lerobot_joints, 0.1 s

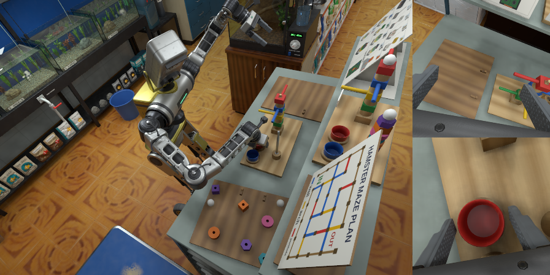R joints 76 30 -76 95 -93 73 -18, 477 -18 49, 8 44 -89, 98 -18 0, 71. L joints 143 68 -91 109 -89 91 41, 434 319 407, 77 0 -64, 1 -100 0, 110. Torso joints 365. Base. Camera 647 -769 1010, -34 57 -75, 92 35 -16
{"right_j1.pos": 76.1, "right_j2.pos": 29.9, "right_j3.pos": -75.6, "right_j4.pos": 94.7, "right_j5.pos": -93.5, "right_j6.pos": 72.8, "right_j7.pos": -17.9, "right_grip.pos": 65, "left_j1.pos": 142.8, "left_j2.pos": 68.0, "left_j3.pos": -91.4, "left_j4.pos": 108.7, "left_j5.pos": -88.9, "left_j6.pos": 90.8, "left_j7.pos": 41.1, "left_grip.pos": 100, "t1.pos": 364.5, "forward.pos": 0.0, "left.pos": 0.0, "turn_left.pos": 0.0}

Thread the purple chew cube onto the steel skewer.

{"right_j1.pos": 76.9, "right_j2.pos": 30.8, "right_j3.pos": -75.0, "right_j4.pos": 95.6, "right_j5.pos": -92.5, "right_j6.pos": 73.7, "right_j7.pos": -17.8, "right_grip.pos": 65, "left_j1.pos": 142.8, "left_j2.pos": 68.0, "left_j3.pos": -91.4, "left_j4.pos": 108.8, "left_j5.pos": -88.9, "left_j6.pos": 90.8, "left_j7.pos": 41.2, "left_grip.pos": 100, "t1.pos": 364.6, "forward.pos": 0.0, "left.pos": 0.0, "turn_left.pos": 0.0}
